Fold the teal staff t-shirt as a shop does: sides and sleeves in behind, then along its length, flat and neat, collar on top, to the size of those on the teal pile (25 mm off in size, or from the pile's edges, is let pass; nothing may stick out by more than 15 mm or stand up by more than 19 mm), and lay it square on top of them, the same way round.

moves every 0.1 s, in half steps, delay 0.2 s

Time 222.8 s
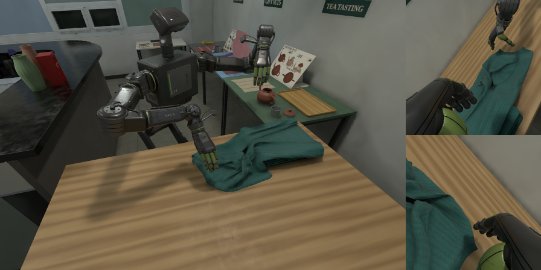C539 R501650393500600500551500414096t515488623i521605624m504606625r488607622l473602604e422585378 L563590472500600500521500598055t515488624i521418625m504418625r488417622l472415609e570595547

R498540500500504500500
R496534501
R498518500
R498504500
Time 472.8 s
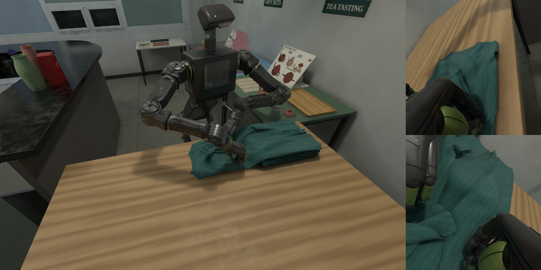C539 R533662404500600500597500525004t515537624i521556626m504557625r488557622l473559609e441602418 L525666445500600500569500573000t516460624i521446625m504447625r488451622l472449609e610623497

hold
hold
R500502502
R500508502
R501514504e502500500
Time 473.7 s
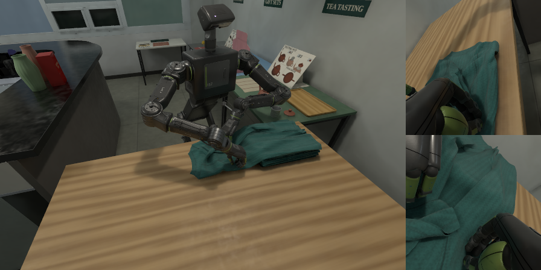C539 R533665404500600500597500525004t515537624i521556626m504557625r488557622l473559609e441603419 L525666445500600500569500573000t516460624i521446625m504447625r488451622l472449609e610623497

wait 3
Rm500500501
Rt499501500i500500499
R500502500
R501502496
R502502489
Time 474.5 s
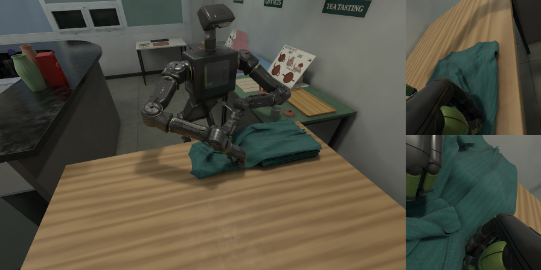C539 R533666403500600500597500525004t515537625i521556625m504556625r488557622l473559609e441603419 L525666445500600500569500573000t516460624i521446625m504447625r488451622l472449609e610623497

R503502485
R503502483m499501500
R503502483t499499500i499500501
R503502483
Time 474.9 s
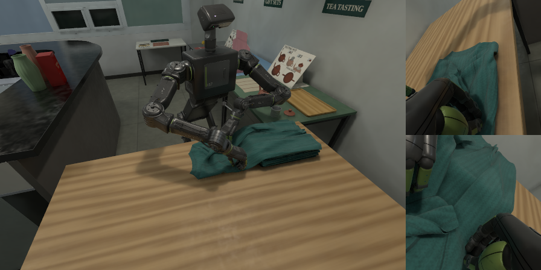C539 R534666401500600500597500525003t515538624i521556625m504556625r488557622l473559609e443603418 L525666445500600500569501573000t516460624i521446625m504447625r488451622l472449609e610623497

R501502486t499498500
R500502490m500501501
R501502492
Ri501500500
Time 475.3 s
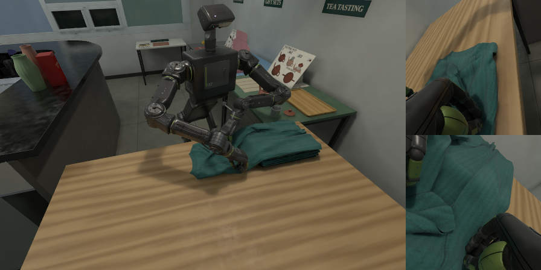C539 R535666398500600500597500525003t515538624i520556626m503556625r488557622l473559609e445604418 L525666445500600500569501573000t516460624i521446625m504447625r488451622l472449609e610623497

hold
Rm501501501
Rt499499500i500501500
Rt499498500i500502500m500503500r500501500l500501500
R498492500t499484500i500515500m500514500r500508500l501508500 L503492504
R498474502500502500500t499482500i500518499m500517500l500508500 L503474506
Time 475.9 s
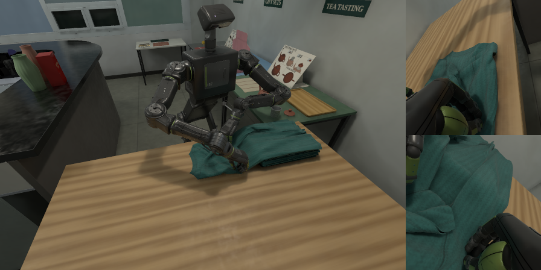C539 R535666397500600500597500525004t515537624i521556625m504556625r488557622l473559609e445604418 L525666445500600500569501573000t516460624i521446625m504447625r488451622l472449609e610623497

R498460502500504498500t500483500i499517499m500516500r500509500l500508500 L503458504r500501500
R497452505500506500500t501496500i500504500m500504500r500507500l499507500 L505450503t500502500i500498500m500497500r500494500l500494500
R492454512500510500500t501503500i500497501m500498500 L511448506
R486456515498514500500m500496500e474466501 L522448508r500493500l500494500
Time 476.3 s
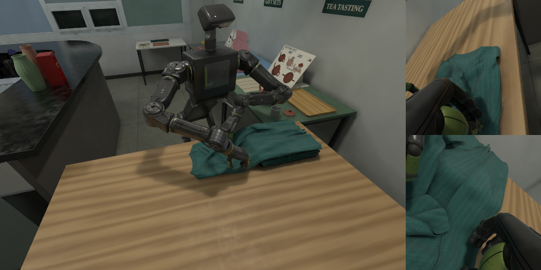C539 R534659397500600500597500523040t515519624i521574625m504574625r488567622l473569609e443601418 L526659445500600500569500573001t515462624i521445625m504446625r488450622l472448609e611620495

R480458524498520502500t500503500i500497500e466466504 L536448510
R473458533501526504500e457470510 L551450513l500498500
R467466541501530504500 L562454517
R465472543501530504500 L568456518
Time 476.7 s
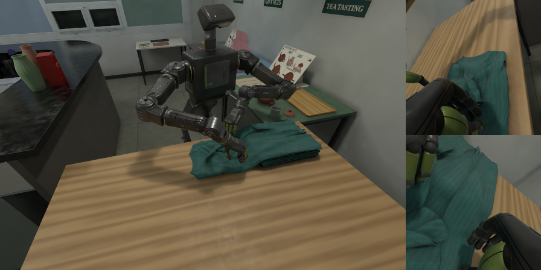C539 R530650402499600500600501508031t515524624i521570625m504570625r488570622l472572609e435594419 L533648447500600500569500573004t515463624i521444625m504443625r488443622l472442609e618613498

R467478544501530504500 L568458516
R469482542501530504500 L565458513
R471488542500528502500 L561464511
R473490541500528502500 L559466510
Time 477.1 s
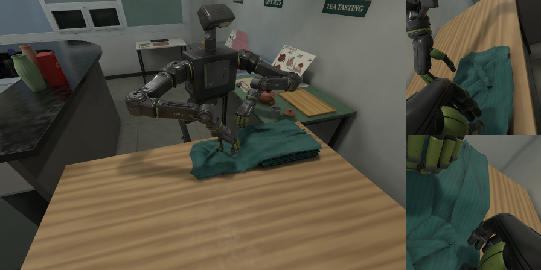C539 R522645411496600500599504485031t515524624i521569625m504570625r488570622l472572609e425590423 L548639450500600500569500573004t515463624i521444625m504443625r488443622l472441609e627606509

R474492539503526504500 L556470508
R476492537503524504500 L552474509
R480494534502520502500 L546478508
R483496531500518502500 L540480505
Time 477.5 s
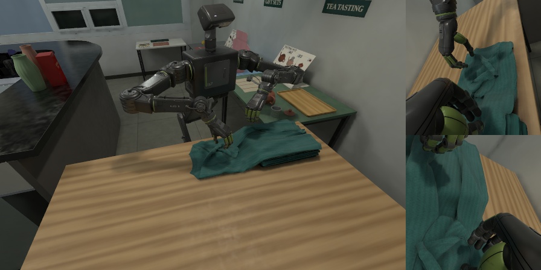C539 R516644419494600502594506465031t515524624i521569625m504570625r488570622l472572609e419589426 L560632452500600500569500573004t515463624i521444625m504443625r488443622l472441609e632601519

R488498523500512502500 L527488503
L513494502
hold
hold
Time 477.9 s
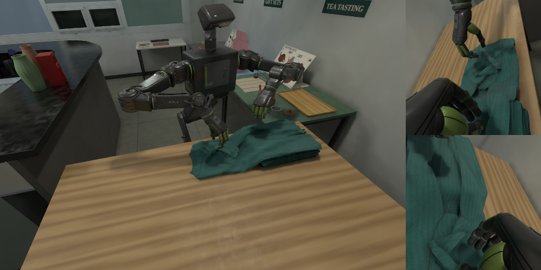C539 R513643423494600503590507457031t515524624i521569625m504570625r488570622l472572609e418589427 L567630453500600500569500573004t515463624i521444625m504443625r488443622l472441609e634599523

hold
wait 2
L496500503
hold
hold
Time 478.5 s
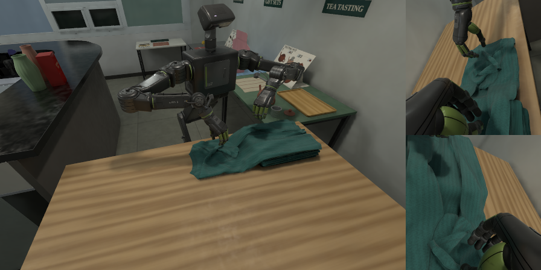C539 R513643423494600503590507457031t515524624i521569625m504570625r488570622l472572609e418589427 L567630452500600500569500573004t515463624i521444625m504443625r488443622l472441609e634599523

R501500504500502500500i500499500m500499500r500499500l500499500
R504506511497504496500t500503500r500497500l500497500
R507512519497506492500t501511498i500495499m500497499
R509518525494510491500t500503500i500498500m500499500e506512499
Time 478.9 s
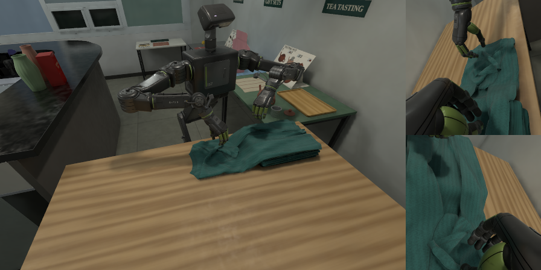C539 R514644424494600503590506456030t515524624i521569625m504569625r488569622l472572609e418590427 L566630452500600500569500573004t515463624i521444625m504443625r488443622l472441609e634599523

R511522527494512491500t501510497i500494499m500496499e506514497 Le502492500
R511526527494510489500t500501500i500499500m500499500
R511530527492510489500t500508498i500496499m500498499
R510534525492512489500t499493502i500503501m500501501
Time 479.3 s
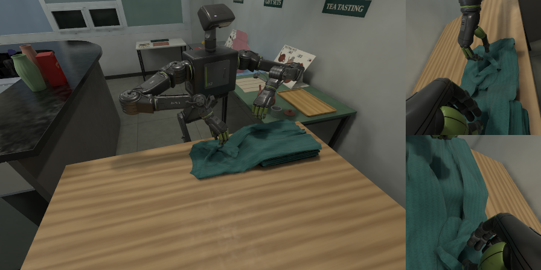C539 R516648428501600499586498450017t516533623i521564625m504566625r488567622l472569609e419594426 L566630452500600500569500573004t515463624i521444625m504443625r488443622l472441609e634598523

R508534521494510491500t499493502
R505534517494508491500i500503501
R504534513495508493500
R502532510495508495500
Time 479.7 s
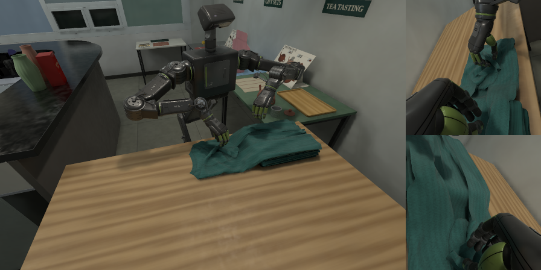C539 R519656433509599494582489444023t515529624i521566625m504567625r488567622l472569609e421602427 L566630452500600500569500573004t515463624i521444625m504443625r488443622l472441609e634598523

R501528508497506496500
R501516506
hold
R498498500498500500500
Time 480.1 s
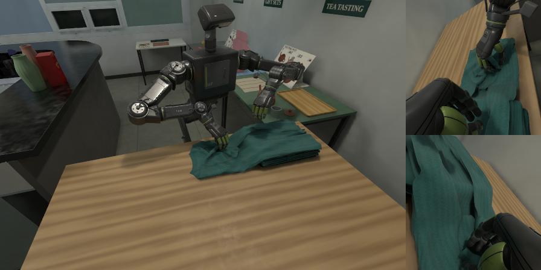C539 R519663435512599491578485440024t515527625i521566625m504567625r488567622l472569609e422608428 L566630452500600500569500573004t515463624i521444625m504443625r488443622l472441609e634598523

hold
hold
R498498498502500502500t500506500i500495500m500495500r500495500l500494500
R497500496505500505500
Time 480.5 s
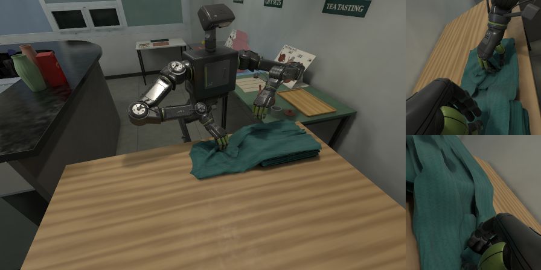C539 R519663435512599490578484440024t515527625i521566625m504567625r488567622l472569609e422608428 L566630452500600500569500573004t515463624i521444625m504443625r488443622l472441609e634598523

Rt500506500i500494500m500494500r500495500l501494500
R498498500t500505500i500494500m500494500r500495500l501494500
Rt500505500i500494500m500494500r500495500l500494500
Rt500505500i500494500m500494500r500495500l500494500
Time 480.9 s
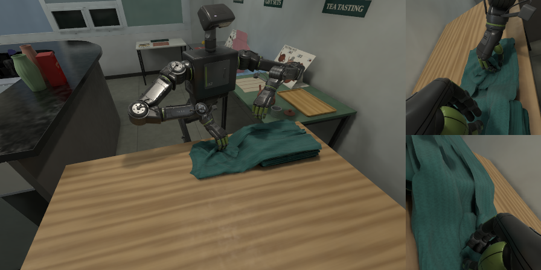C539 R519663434510599493579488440012t515534625i521560626m504561626r488561622l472563609e422607427 L566630452500600500569500573004t515463624i521444625m504443625r488443622l472441609e634598523

Rt500505500i500494500m500494500r500495500l500494500
Rt500505500i500494500m500494500r500495500l500494500
Rt500506500i500493499m500494500r500495500l500494500
Rt500508499i500493498m500493499r500495500l500495500
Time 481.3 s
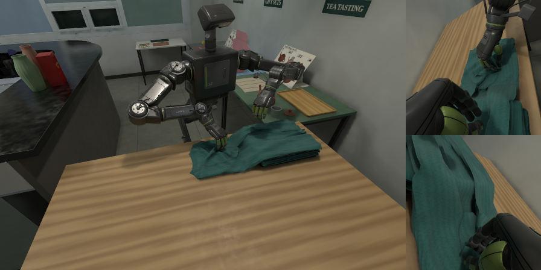C539 R519663434510599492579488440001t515538625i521554626m504554626r488555622l472555610e422607427 L566630452500600500569500573004t515463624i521444625m504443625r488443622l472441609e634598523

Rt500508497i499494498m500497498r500494500
Rt501515495i499492497m500494497
Rt502521493i499490496m501493496
Rt502523492i499490496
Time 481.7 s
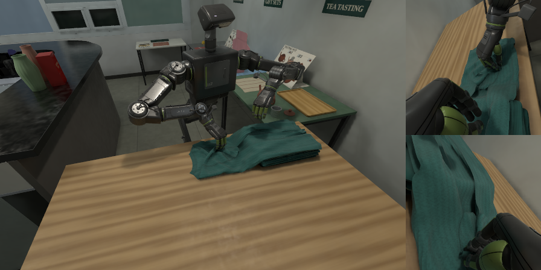C539 R519663434510599492579488440000t514537626i521550626m504552627r487548622l472549610e422607427 L566630452500600500569500573004t515463624i521444625m504443625r488443622l472441609e634598523

hold
R500496500
R498486500502496500500
R498476500504492499500
R496468501506490499500
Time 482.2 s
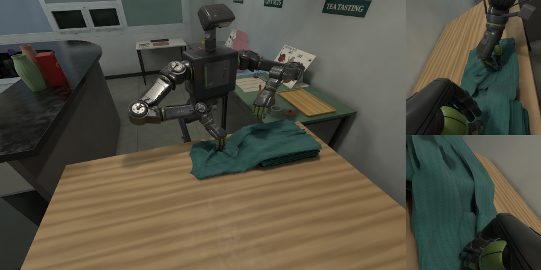C539 R519663434510599493579488440000t515537626i522550625m505552627r488547622l472549610e422606427 L566630452500600500569500573004t515463624i521444625m504443625r488443622l472441609e634598523

R494462501508488501500e480460500
R494460501510486500500e482456501
R492460501510484500500
R491462504508484501500
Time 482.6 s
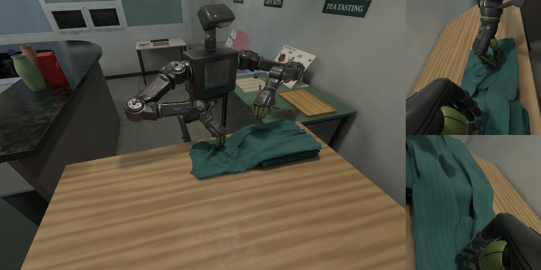C539 R518656434510599499584491446000t515537626i522550625m505552627r488547622l472549610e418598428 L566630452500600500569500573004t515463624i521444625m504443625r488443622l472441609e634598523

R491466506509484503500
R491470508509486503500
R493476505508488501500
R496486503
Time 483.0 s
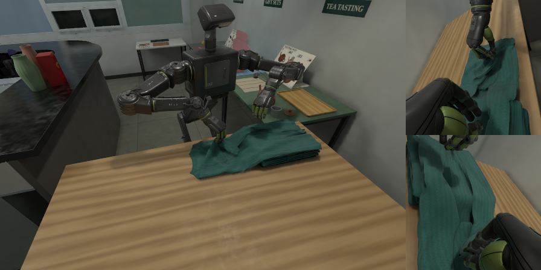C539 R516648435509599507590495456000t515537626i522549625m505552627r488547622l472549610e414592429 L566630452500600500569500573004t515463624i521444625m504443625r488443622l472441609e634598523

hold
hold
hold
hold
hold
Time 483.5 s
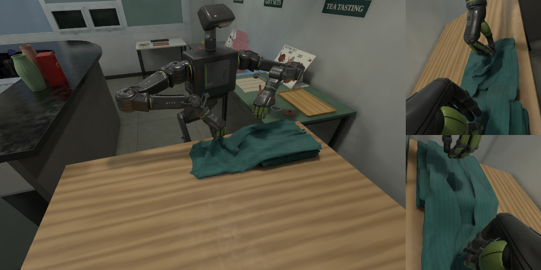C539 R515646435508599510591496460000t515537626i522549625m505552627r488547622l472549610e413591430 L566630452500600500569500573004t515463624i521444625m504443625r488443622l472441609e634598523

hold
R499498504498496498500 L490498490498504500500t500510500i500490500m500490500r500492500l500492500
R499498504495492495500 L482500477498506502500t500515501i500485501m500485500r500485500l500488501
R496500503493490493500 L474502468498508502500t500513500r500487500l500489500
R494500503493488493500 L471502463496510503500i500493500r500492500l500492500
R495500505492486491500 L468504457495512505500
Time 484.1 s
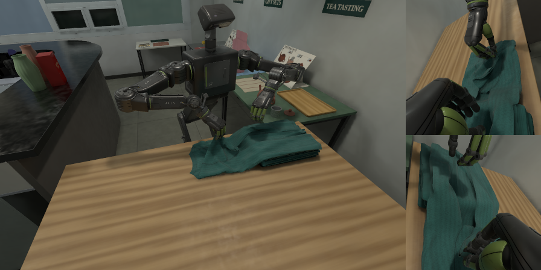C539 R515646436511599507593492465000t515537626i522549625m505552627r488547622l472549610e412591431 L563630448499600499572501570030t515475625i521430626m504430625r488430622l472430610e632600517

R497500505492484491500 L466508455495512505500l500497500
R497502505492484491500 L466510455495512505500
R497502505492486489500 L465512453495514505500
R497502505492486489500 L464514456495514505500
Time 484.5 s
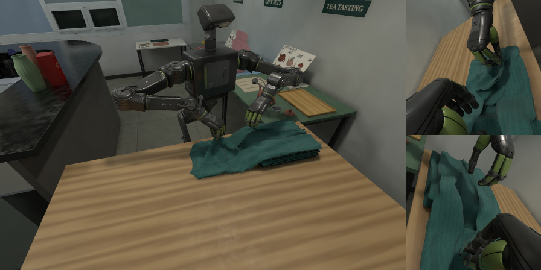C539 R515647436517599503596484476000t515537626i522549625m505552627r488547622l472549610e408591434 L555632437495600496577506563034t515478624i521428625m504429626r488427622l472426609e627603507

R497502505492486489500 L464518460497512505500
R497502505492486489500 L469520463497510505500
R497502505494488491500 L472518466495510505500
R499500504495490493500 L477516472497508505500
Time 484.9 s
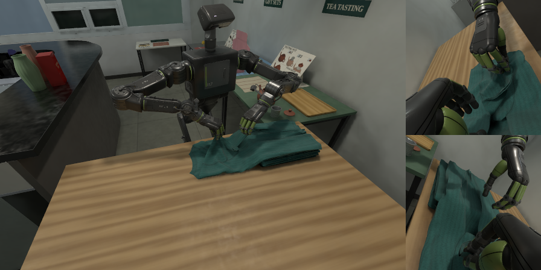C539 R514647436525597500596475488000t515537626i522549625m505552627r488547622l472549610e405591437 L547637427491599495583511555035t515478624i521428625m504428626r488427622l472426609e620607498

R501500504495492495500 L482514477497506505500
R501500504497496496500 L490508488
L498502498498502500500
hold
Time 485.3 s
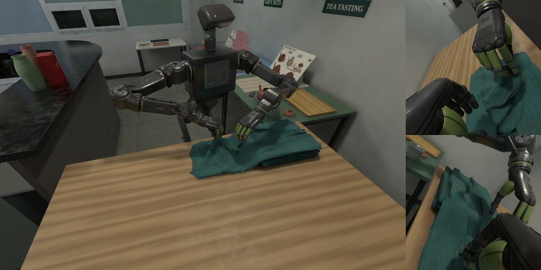C539 R514648437529596498595471494000t515537626i522549625m505552627r488547622l472549610e403591439 L543640422488599493585514551035t515478624i521428625m504428626r488427622l472426609e616610494

hold
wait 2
L502496502
R503498504
hold
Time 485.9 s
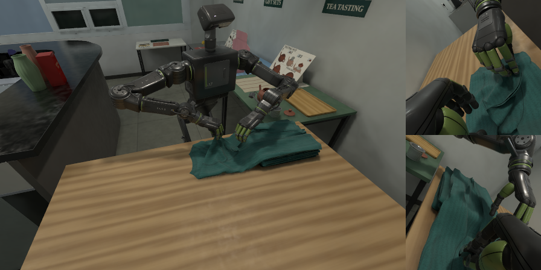C539 R514648437529596498595471494000t515537626i522549625m505552627r488547622l472549610e403591439 L543640422488599493585514550035t515478624i521428625m504428626r488427622l472426609e616610494

L503498504
hold
hold
L490504500500502500500
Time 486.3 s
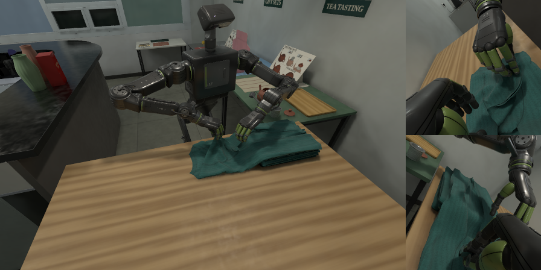C539 R514648437529596498595471494000t515537626i522549625m505552627r488547622l472549610e403591439 L544640422488599493585514550035t515478624i521428625m504428626r488427622l472426609e616609494

L477512496500504502500
L471522495498506502500
L473526495498506500500
L475530496498506500500e484510489
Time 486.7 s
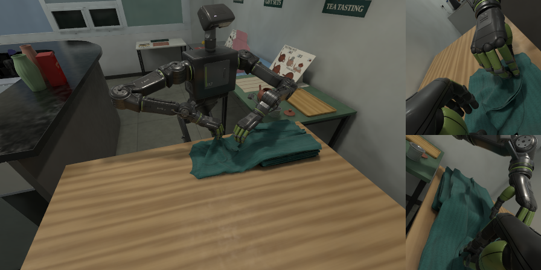C539 R514648437529596498595471494000t515537626i522549625m505552627r488547622l472549610e403591439 L539643421487599493587515548035t515478624i521428625m504428625r488427622l472426609e613611492

L479534498498506502500
L484536499500506502500
L488538500500506500500
L492532501
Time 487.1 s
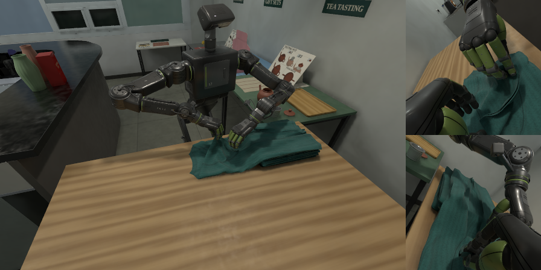C539 R514648437529596498595471494000t515537626i522549625m505552627r488547622l472549610e403591439 L534651420486599494589516544035t515478624i521428625m504428626r488427622l472426609e610615490

L496528503500504500500
L499514504
hold
L500498502
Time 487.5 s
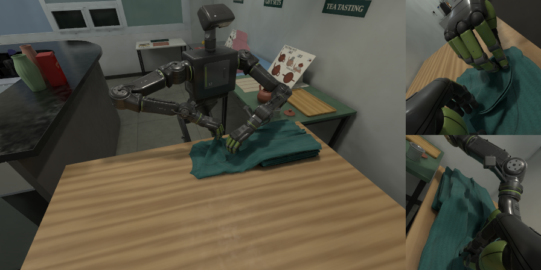C539 R514648437529596498595471494000t515537626i522549625m505552627r488547622l472549610e403591439 L533657420486599494590515541035t515478624i521428625m504428625r488427622l472426609e608618490

hold
Lt500495500i500505500m500505500r500505500l500505500
L501500506
L502502510m500506500r500505500l500505500
L503502508t500496500i500505500m500506500r500506500l500505500
L503500504t500496500m500506500r500505500l500505500
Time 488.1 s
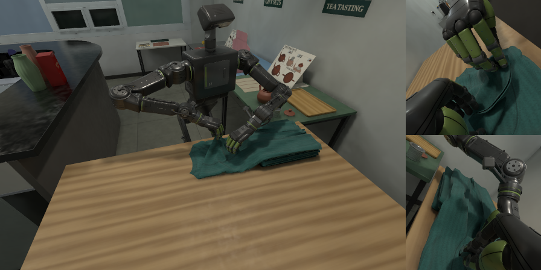C539 R514648437529596498595471494000t515537626i522549625m505552627r488547622l472549610e403591439 L533657420486599494590515541026t515474624i521432625m504433626r488432622l472430609e608618491

Li500505500m500506500r500506500l500506500
Lt500496500i500505500m500506500r500506500l500506500
Lt500496500i500505500m500506500r500506500l500506500
Lt499496500i500505500m500506500r500506500l500506500
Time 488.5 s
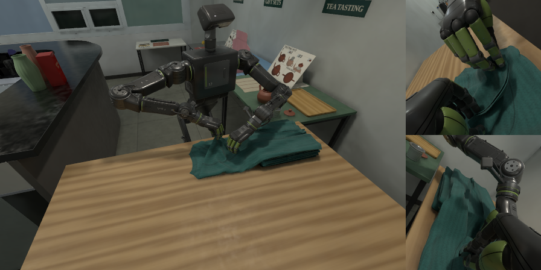C539 R514648437529596498595471494000t515537626i522549625m505552627r488547622l472549610e403591439 L533658421486599494590515541016t515470624i521438625m504440626r488439622l472437609e608618491

Lt499496500i500505500m500506500r500506500l501506500
Lt500496500i500505500m500506499r500506500l501506500
Lt500495500i500505500m500506499r500506500l500506500
Lt500495500i500506500m500505500r500506499l500506500
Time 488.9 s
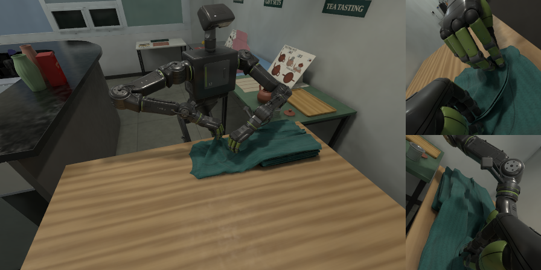C539 R514648437529596498595471494000t515537626i522549625m505552627r488547622l472549610e403591439 L533658421486599494590515541004t515465624i521444626m504448626r488446622l472444610e608618491

Lt500495500i500506499
Lt500494500i500506499
Lt500493500
Lt501491497i499505498m500504498
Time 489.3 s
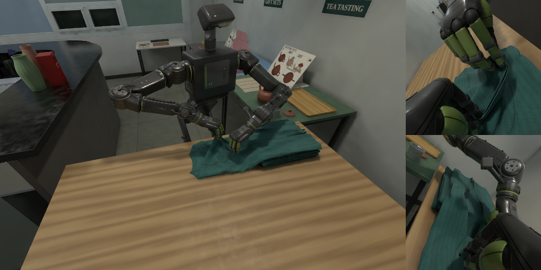C539 R514648437529596498595471494000t515537626i522549625m505552627r488547622l472549610e403591439 L533658421486599494590515541000t515463625i521449626m504452627r488453621l472451610e608618491

Lt501484494i499508497m501505497
Lt502480492i499510496m501506496
hold
hold
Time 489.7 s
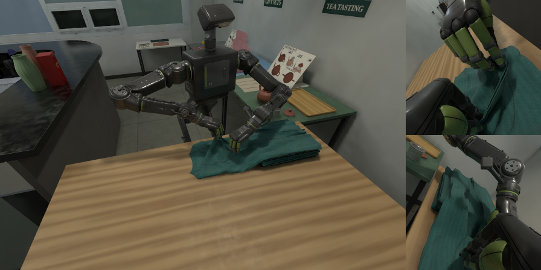C539 R514648437529596498595471494000t515537626i522549625m505552627r488547622l472549610e403591439 L533658421486599494590515541000t515463626i521451625m504452626r488453621l473451610e608618491

hold
R499500504500502502500 L503492506498496502500
R499502506 L505486507496492503500
R498504511502504502500 L508482511497490505500
R498504511502504502500 L508482513497488507500
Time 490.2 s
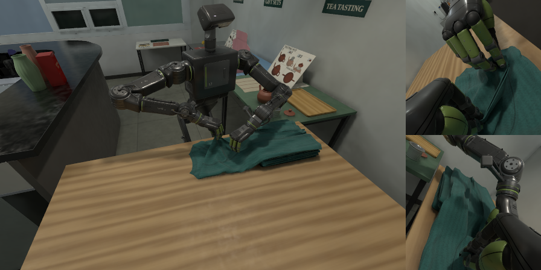C539 R514648437529596498596471493000t515537626i522549625m505552627r488547622l472549610e403591439 L534656421485599492588517543000t515462626i522451625m504452626r488453621l473451610e610618492

R496506509502504502500 L509486515497486507500
R496508509502504502500 L509490515495484507500
R496510509502504500500 L507494519495480507500
R496512509502504500500 L508498523494478509500
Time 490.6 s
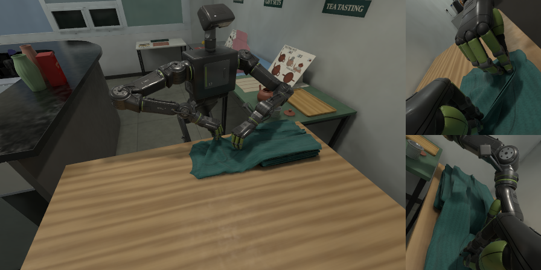C539 R513650439528596499596473489000t515537626i522549625m505552627r488547622l472549610e403592439 L535654423481597488582522552000t515462626i522451625m504452626r488453621l473451610e614619497

R496512509 L507498525494478509500
R496512509500504500500 L505500526494478509500
R495512507500504500500 L502500524491478508500
R495512507502504500500 L502502520491478508500
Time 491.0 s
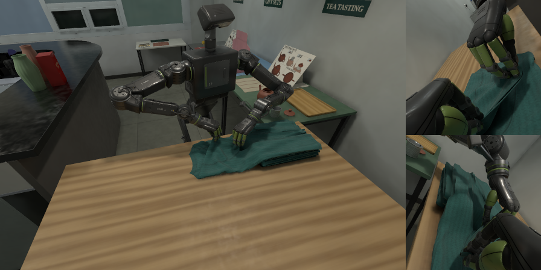C539 R512653440528596500595472486000t515537626i522549625m505552627r488547622l472549610e402594440 L536653428477595480571530564000t515462626i522451625m504452626r488453621l473451610e617623506

R497510505 L501504518493480507500
R499508504502502500500 L501508516493482505500
R499508504 L498508513493484505500
R499506504500502500500 L498508511495486505500
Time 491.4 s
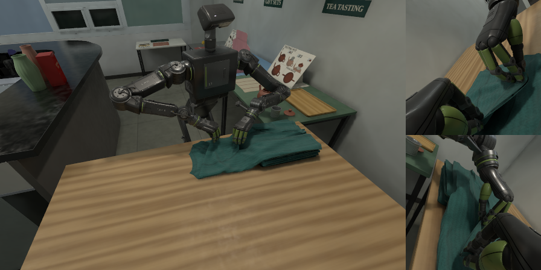C539 R511656441528596500595472484000t515537626i522549625m505552627r488547622l472549610e402595441 L536655431476593471558538572000t515462625i522451625m504452626r488453621l473451610e617630514

R499502504 L499504508
L501500504498498500500
L502498502
hold
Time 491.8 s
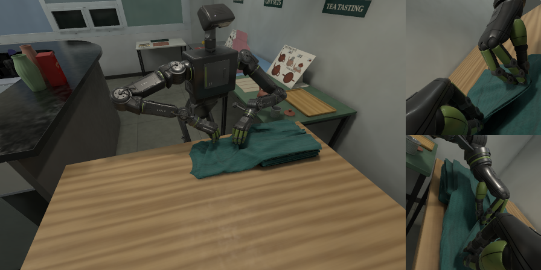C539 R511657442528596500594472483000t515537626i522549625m505552627r488547622l472549610e401595441 L536656432476591467553541575000t514462625i522451625m504452626r488453621l473451610e615635518

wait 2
R502506502 L500502502
R502512502497500496500 L500504502498500500500
R500514502 L500506502
R500514502497500496500 L501504504498500502500
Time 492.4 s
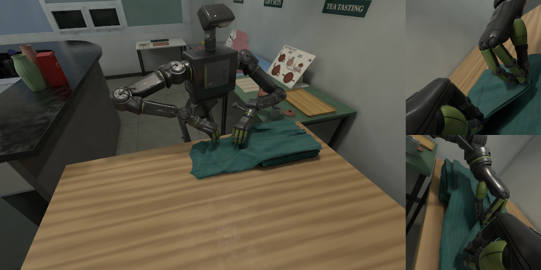C539 R511658441529596500594472483000t515537626i522549625m505552627r488547622l472549610e402596441 L536656432476591467553541574000t514462625i522451625m504452626r488453621l473451610e615635519

L501502504
hold
R500498502
hold
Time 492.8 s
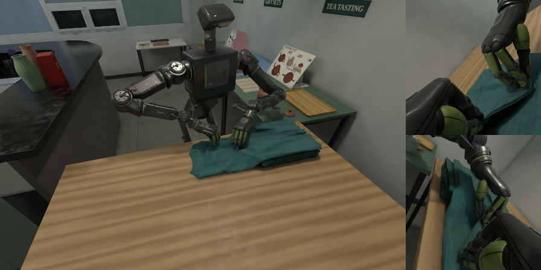C539 R511660441531595499594469483000t515537626i522549625m505552627r488547622l472549610e402598442 L536657433475591466552542574000t514462625i522451625m504452626r488453621l473451610e615636519

Rt502522493
R500496502t501515495i499496498m500497497r499505500l499504500 L500494502t502487496i498502499m500501499r500496501l499496500
R500494502t501502498i500507501m499506499r499512500l499511500 L500492502t501499498i499492501m500491500r500489501l499488500
R500494502t500494498i500514500m499511499r500516500l499518501 Lt501508499i500486501m500488500r500486501l499485501
Rt501492498i500515500m500512499l500513500 Lt502509499i500485501m500488500r500491499l500487500
Ri499509498r501507500l501506499 Lt501509500i500487500m500491500r500492499l501494499
